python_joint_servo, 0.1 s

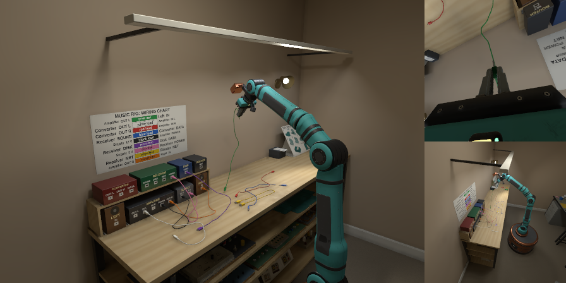R joints 25 1 65 -1 72 -2, 681 -297 509, 60 -30 -74, 41 91 -3, 10. Camera -100 1122 733, 55 -80 -24, -82 -57 -1
arm.servo_j([0.444, 0.013, 1.140, -0.009, 1.252, -0.028])
arm.gripper.move(0.010)

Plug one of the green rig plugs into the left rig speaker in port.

arm.servo_j([0.435, 0.019, 1.007, -0.065, 1.189, -0.216])
arm.gripper.move(0.000)
